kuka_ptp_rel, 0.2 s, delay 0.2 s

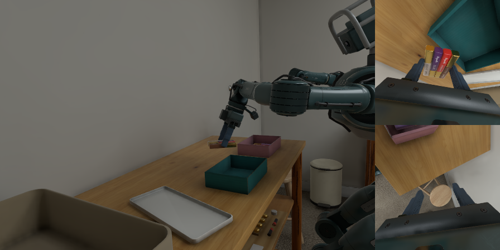R joints 121 77 -104 130 -93 86 -27, 402 -305 942, 39 -3 -92, 90 -17 39, 72. L joints 98 54 -91 108 72 -92 86, 508 280 899, 34 22 -91, -54 84 0, 63. Torso joints 266. Base. Camera 151 1135 1113, 50 -85 -15, -86 -50 -7

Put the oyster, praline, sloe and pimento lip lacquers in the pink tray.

R: PTP_REL {A1 0.04, A2 -0.06, A3 0.04, A4 -0.03, A5 0.06, A6 0.06, A7 0.02}
L: PTP_REL {A1 0.61, A2 -6.57, A3 -0.43, A4 1.08, A5 1.08, A6 0.92, A7 1.31}
L: GRIP(58.0)
